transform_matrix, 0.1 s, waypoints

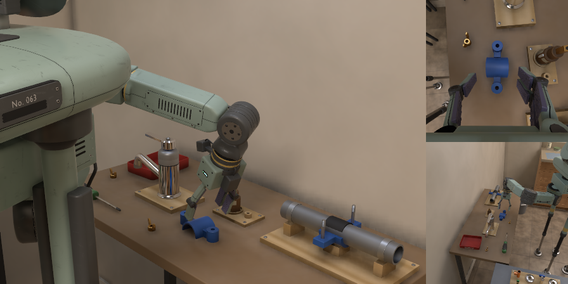R 618 -89 848, 19 38 -91, 89 -45 0, 81. Base. Camera -465 -631 1413, 85 41 -32, 44 -90 0
matrix: 0.406 0.894 0.191 0.618 0.810 -0.449 0.377 -0.089 0.422 0.002 -0.906 0.848; gripper: 0.081
base: 0.000 0.000 0.000

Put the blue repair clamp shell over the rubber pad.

matrix: 0.414 0.890 0.189 0.620 0.809 -0.455 0.372 -0.086 0.417 -0.001 -0.909 0.838; gripper: 0.077
base: 0.001 -0.001 0.001
